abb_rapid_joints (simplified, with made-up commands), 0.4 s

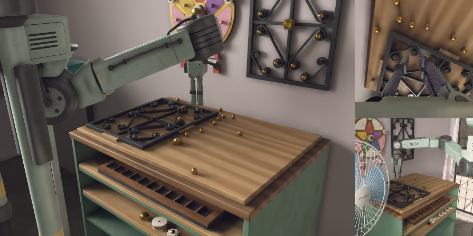R joints 40 108 -97 87 107 -83 -68, 797 36 97, 3 0 -100, -92 -39 -3, 24. Torso joints 620. Base. Camera -136 -697 477, 70 62 -36, 66 -75 -2
MoveAbsJ [40.2,108.1,-96.8,87.0,107.3,-83.1,-68.2], v10, fine, tool0;
g_MoveTo 24.2;
Set_torso [619.6];
Set_base [0.0,0.0,0.0];

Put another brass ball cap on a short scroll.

MoveAbsJ [40.6,105.7,-99.4,72.5,106.0,-83.1,-68.9], v300, fine, tool0;
Set_torso [620.8];
Set_base [0.0,0.1,0.0];
